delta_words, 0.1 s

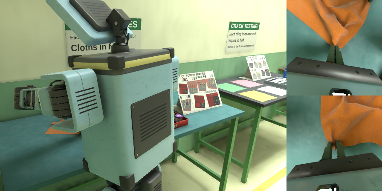R -370 651 1380, 4 99 -10, -88 -1 -47, 15. L -339 624 1190, -16 95 25, 87 1 50, 2. Base. Camera 665, 1 32 95, 100 -4 0

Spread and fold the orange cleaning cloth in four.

R down 3 tipaway 0 close 3 L right 0 open 1 B500500500
